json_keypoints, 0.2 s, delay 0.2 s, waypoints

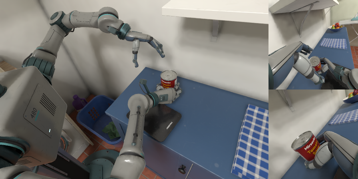R 620 134 87, 36 85 -38, 92 -40 0, 69, tips 13 6 123, 21 91 122, 4 89 123, -13 89 119, -28 88 105. L 537 142 255, 12 -46 -88, -99 1 -14, 93, tips 15 10 122, 21 -103 119, 4 -105 123, -13 -106 119, -28 -102 98. Camera 443 -340 600, 1 70 -72, 97 -17 -15
{"right": {"points": [576.2, 32.0, 133.1, 578.9, 151.5, 87.3, 661.0, 116.1, 86.9], "thumb": [13.1, 5.7, 122.8], "index": [20.8, 91.1, 122.4], "middle": [3.9, 89.1, 123.0], "ring": [-12.8, 88.6, 119.3], "little": [-27.8, 87.8, 104.6]}, "left": {"points": [522.0, 196.8, 360.7, 480.7, 142.6, 246.8, 592.6, 141.3, 263.0], "thumb": [15.0, 9.7, 122.0], "index": [21.3, -103.4, 119.0], "middle": [4.0, -104.9, 122.9], "ring": [-12.5, -105.6, 119.4], "little": [-28.3, -101.5, 98.4]}}

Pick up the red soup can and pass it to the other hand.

{"right": {"points": [532.1, -34.7, 139.1, 533.2, 82.4, 93.3, 604.0, 57.5, 93.0], "thumb": [18.1, 49.7, 110.8], "index": [20.2, 72.4, 123.9], "middle": [4.1, 73.4, 121.0], "ring": [-12.5, 82.0, 119.5]}, "left": {"points": [549.0, 145.2, 339.6, 498.2, 113.3, 221.3, 606.9, 85.8, 236.1]}}
